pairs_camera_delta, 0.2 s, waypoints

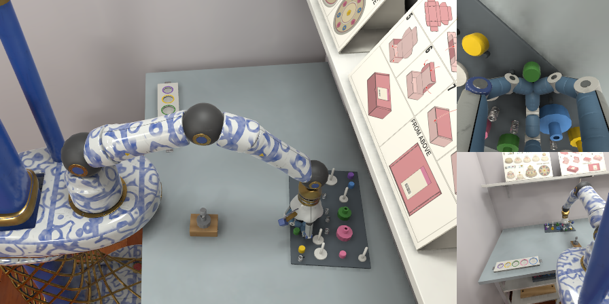R 216 222 1411, 0 65 76, -14 -75 65, 0, tips 0 -8 133, 8 4 132, -7 4 132. Base. Camera 1220, 0 -65 -76

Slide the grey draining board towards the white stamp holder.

position x=-25 y=-20 z=+20 rotation rx=+0.5 ry=+2.6 rz=+3.0 grip=-1 thumb thumb_x=+0 thumb_y=+9 thumb_z=-6 index index_x=-11 index_y=-7 index_z=-9 middle middle_x=+10 middle_y=-6 middle_z=-8 | base forward=+0 left=+0 turn_left=+0.0
